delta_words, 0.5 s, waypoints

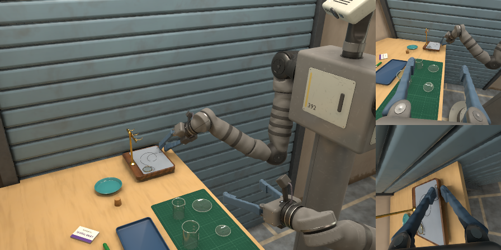R -105 736 1271, -70 66 29, 71 59 39, 14. L 168 601 775, -53 22 82, 84 7 53, 124. Camera 1581, 0 44 90, 100 0 0

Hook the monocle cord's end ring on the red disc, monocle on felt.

R left 2 down 4 near 3 tipnear 1 cw 1 tipleft 1 L right 0
